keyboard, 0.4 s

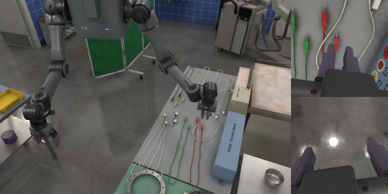R -523 895 725, 0 100 0, -98 0 19, 94. L 308 909 896, 5 99 13, 95 -1 -32, 18. Base. Camera 996, -2 65 76, 100 3 0

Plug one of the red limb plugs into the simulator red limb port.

L> a9 s11 q4
